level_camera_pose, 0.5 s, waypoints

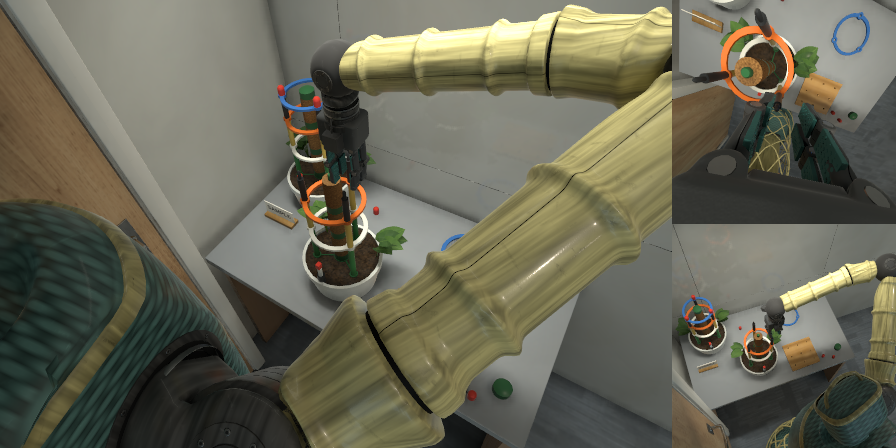R -32 578 611, 0 100 1, 86 0 -51, 34. Base. Camera 1051, -8 77 64, 100 10 0
R492644403500600501586500449034 B500500500

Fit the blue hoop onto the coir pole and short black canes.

R515655409500600500591500458034
